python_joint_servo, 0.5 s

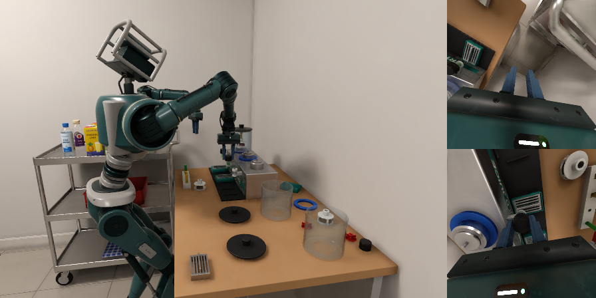R joints 118 6 -133 86 -52 58 169, 481 -34 134, -1 0 -100, -93 37 0, 31. L joints 118 59 -115 100 104 -87 37, 458 314 212, -1 0 -100, 1 100 0, 22. Torso joints 364. Base. Camera -182 -1109 504, 49 83 -25, 86 -51 0
right.servo_j([2.062, 0.096, -2.329, 1.493, -0.914, 1.010, 2.949])
right.gripper.move(0.031)
left.servo_j([2.053, 1.022, -2.008, 1.746, 1.816, -1.514, 0.653])
left.gripper.move(0.022)
torso.move(0.364)
base.move(0.000, 0.000, 0.000)

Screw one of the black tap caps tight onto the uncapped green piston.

right.servo_j([2.013, 0.139, -2.254, 1.497, -1.011, 1.064, 2.485])
right.gripper.move(0.046)
